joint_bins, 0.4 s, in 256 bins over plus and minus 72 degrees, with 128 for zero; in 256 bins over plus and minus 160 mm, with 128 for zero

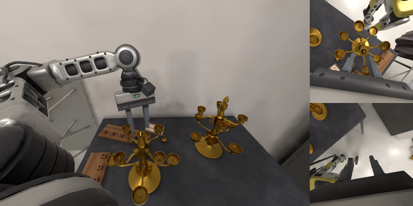R joints 145 78 -115 125 111 -97 28, 334 -299 368, 19 7 -98, 34 -94 0, 47. L joints 103 86 -88 129 114 -96 -69, 285 287 286, -10 -23 -97, -91 43 0, 38. Torso joints 464. Base. Head 42 33. Camera 106 59 558, 62 56 -54, 67 -74 0

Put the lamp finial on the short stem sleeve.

128 128 128 128 128 128 128 110 130 133 135 125 125 127 173 88 128 128 128 128 128 128
